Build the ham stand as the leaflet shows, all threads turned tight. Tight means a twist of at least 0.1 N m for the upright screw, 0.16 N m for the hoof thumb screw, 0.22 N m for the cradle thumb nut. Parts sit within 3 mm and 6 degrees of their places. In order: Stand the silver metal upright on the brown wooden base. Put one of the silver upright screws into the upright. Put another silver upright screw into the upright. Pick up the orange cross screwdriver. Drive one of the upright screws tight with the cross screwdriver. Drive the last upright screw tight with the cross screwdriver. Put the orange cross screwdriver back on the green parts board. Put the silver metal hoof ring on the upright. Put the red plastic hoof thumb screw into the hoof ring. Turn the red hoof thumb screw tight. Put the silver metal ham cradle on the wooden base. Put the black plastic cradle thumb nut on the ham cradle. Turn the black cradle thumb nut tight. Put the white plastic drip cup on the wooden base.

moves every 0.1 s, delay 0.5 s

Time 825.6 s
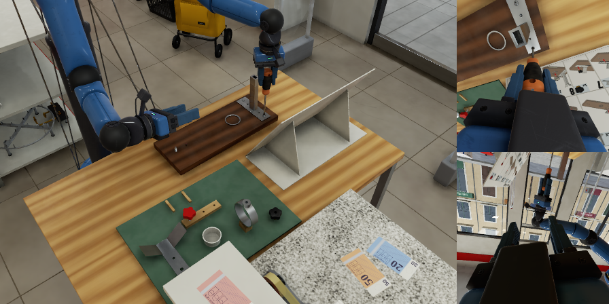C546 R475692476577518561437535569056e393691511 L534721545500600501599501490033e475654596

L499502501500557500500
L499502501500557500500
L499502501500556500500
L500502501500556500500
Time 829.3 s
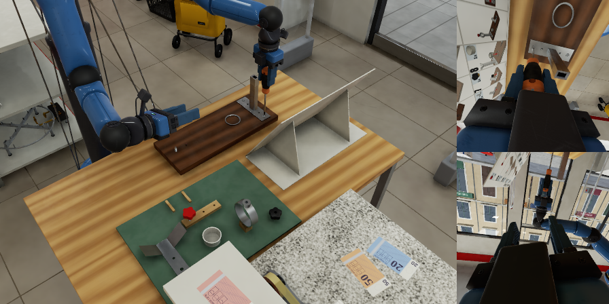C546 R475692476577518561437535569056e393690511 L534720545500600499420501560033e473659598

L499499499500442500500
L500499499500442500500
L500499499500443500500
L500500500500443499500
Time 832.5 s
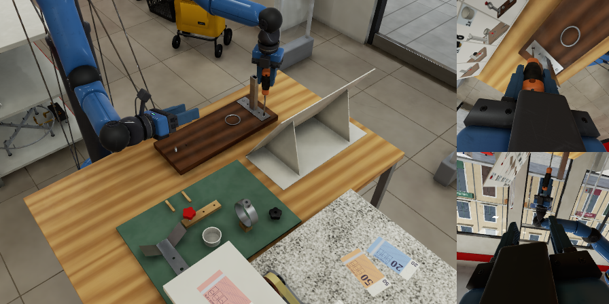C546 R475692476577517561437535569056e393690511 L534721545500600499416501554033e474657598

L501502500500552500500
L500502500500532500500
L500502500500511500500
hold
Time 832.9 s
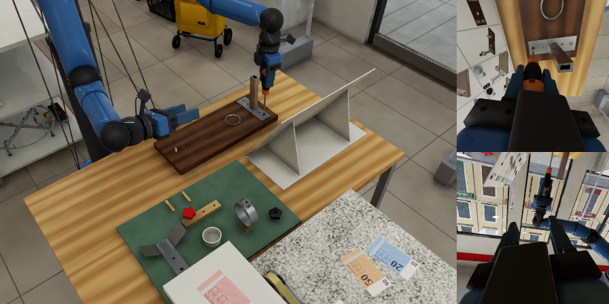C546 R475692476577518561437535569056e393690511 L534721545499600500486500599033e475656597

hold
L500498501
L500495501499498500500
L500495501500487500500
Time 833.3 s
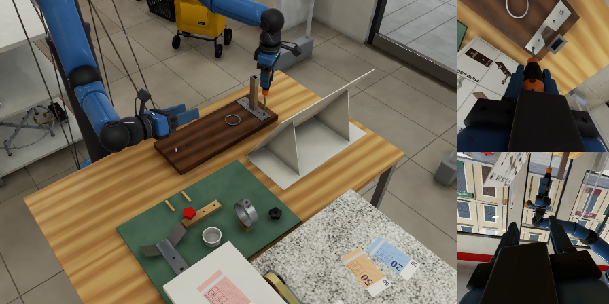C546 R475692476577517561437535569056e393690511 L534721545499600500544500590033e475654596

L499498501500474500500
L499498500500460500500
L499499501500448500500
L499499501500443500500
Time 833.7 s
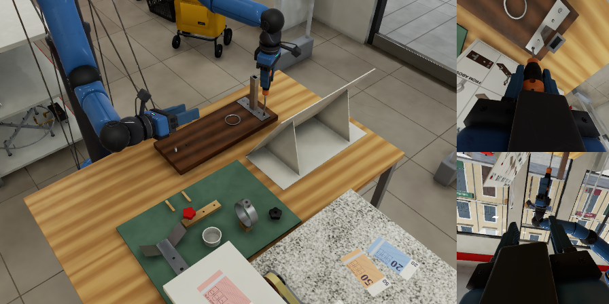C546 R475692476577518561437535569056e393691511 L535721545499600500545501589033e475656597

L499500501500442500500
L499500500500442500500
L499500500500442500500
L499499500500442500500
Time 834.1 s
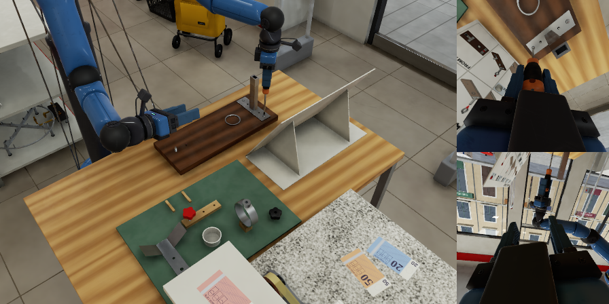C546 R475692476577518561437535569056e393690511 L534720545499600499497501600033e474657598

L499499500500443500500
L499499500500442500500
L499499499500442500500
L499499499500442500500
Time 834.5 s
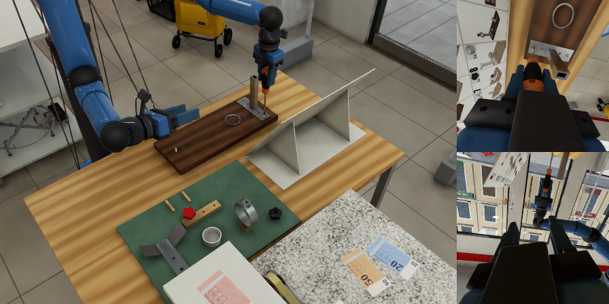C546 R475692476577518561437535569056e393690511 L534720545500600498420501560033e473659598

L500499499500442500500
L500499500500442500500
L500499500499442500500
L500500499499443500500
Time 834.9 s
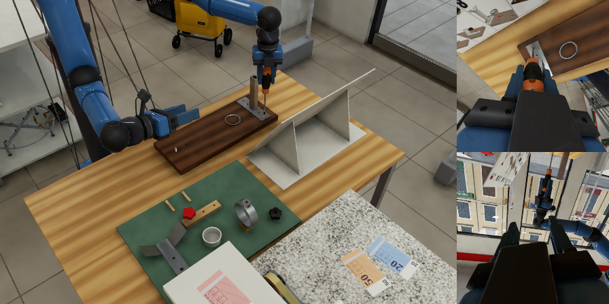C546 R475692476577518561437535569056e393690511 L534720545501600499403501475033e472659598

L500500500500442500500
L500499500500442500500
L500499500500443500500
L501499500500442500500
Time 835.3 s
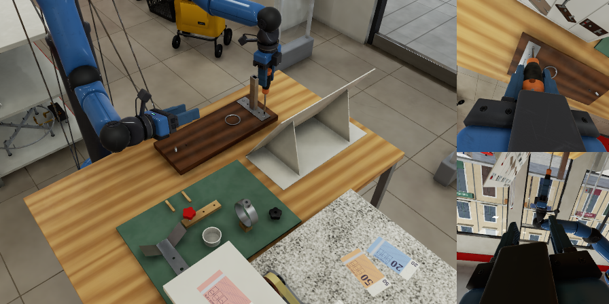C546 R475692476577518561437535569056e393690511 L534720545502600501459501409033e473658597

L501500500500446500500
L500503500500467500500
L500506500500493499500
L499504500500522499500
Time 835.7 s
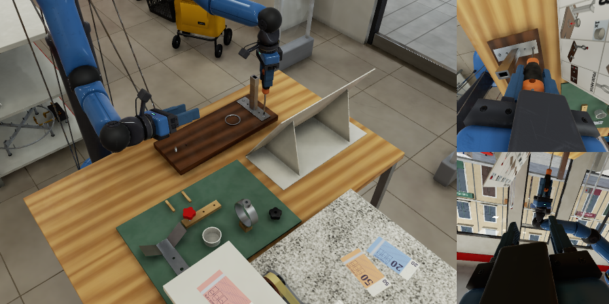C546 R475692476577518561437535569056e393690511 L534720545501600501545501411033e474656596

L499502500500545500500
L499502500500554500500
L499502501500556500500
L500502501500556500500
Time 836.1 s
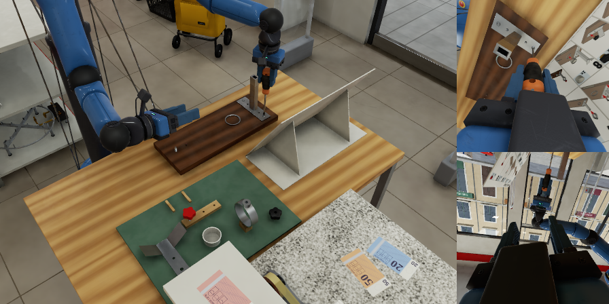C546 R475692476577518561437535569056e393690511 L534721545500600502589501454033e474655596

L500502501500556500500
L500502501500556500500
L500502501500556500500
L500502501500556500500
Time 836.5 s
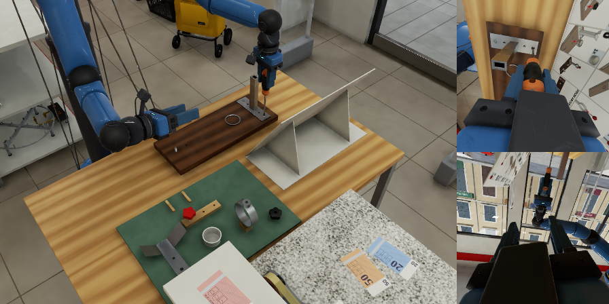C546 R475692476577517561437535569056e393690511 L534721545501600501542501409033e473657597

L500502501500556500500
L500502501500556499500
L500502501500555499500
L501502501500556500500
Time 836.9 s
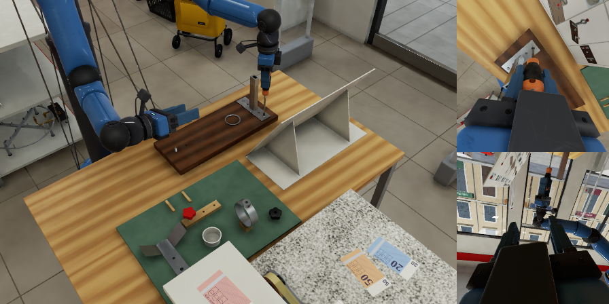C546 R475692476577517561437535569056e393690511 L534721545501600500458501409033e473658597

L501502501500556500500
L501502500500556500500
L501502500500556500500
L501502500500556500500
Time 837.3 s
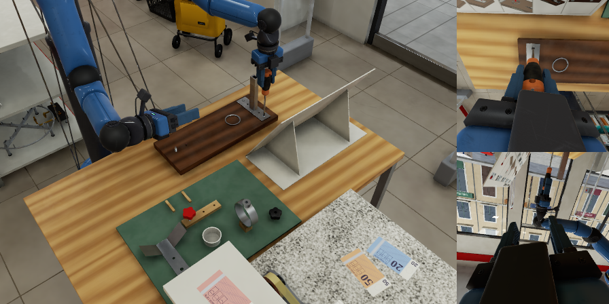C546 R475692476577517561437535569056e393690511 L534721545501600499404501472033e473659598

L500502500500556499500
L500502500500556500500
L501502500500555500500
L501502500500555500500
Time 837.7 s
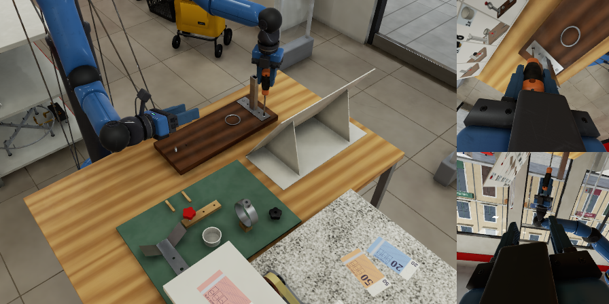C546 R475692476577518561437535569056e393690511 L534721545500600499416501554033e474657598

L501502500500552500500
L500502500500532500500
hold
hold
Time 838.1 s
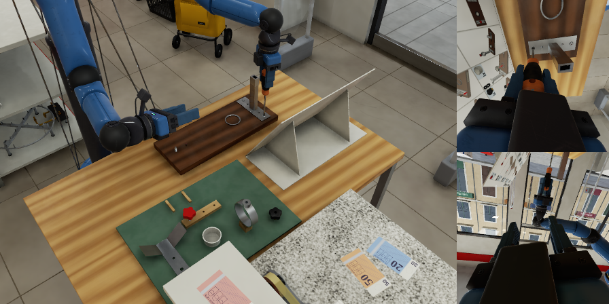C546 R475692476577517561437535569056e393690511 L534721545499600499486500599033e475656597

L500502500500500500500
hold
hold
L500498501
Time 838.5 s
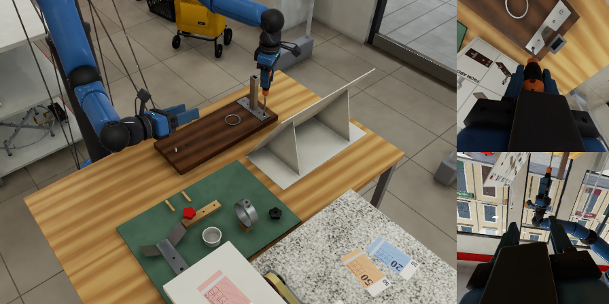C546 R475692476577517561437535569056e393691511 L534721545499600500545500589033e475655597

L500495501500498500500
L500495500500487500500
L500497500500473500500
L499498501500459500500
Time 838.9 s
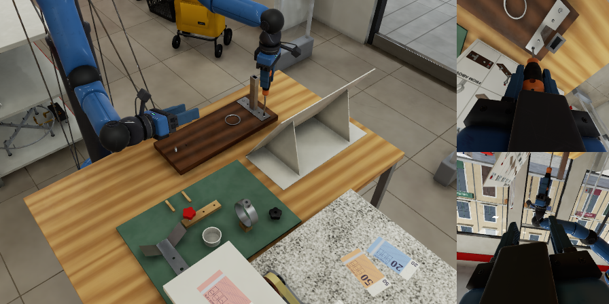C546 R475692476577517561437535569056e393690511 L534721545499600500545500589033e475655596

L499499501500448500500
L499500501500443500500
L499499501500442500500
L499499500500443500500
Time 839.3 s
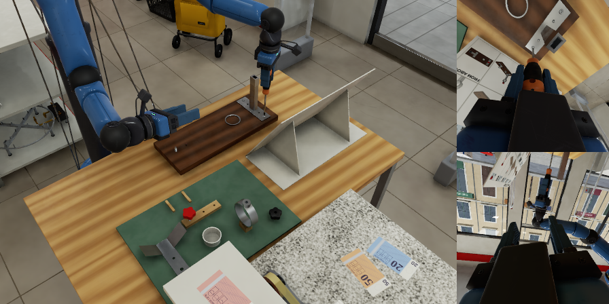C546 R475692476577518561437535569056e393691511 L535720545499600500532500595033e475655597

L499500500500443500500
L499500500500442500500
L499499500500442500500
L499499500500442500500
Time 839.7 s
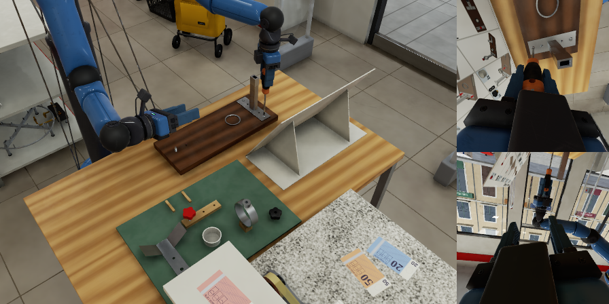C546 R475692476577518561437535569056e393690511 L534720545499600499454500589033e474658598

L499499500500442500500
L499499499500442500500
L500499499500442500500
L500499499500442500500
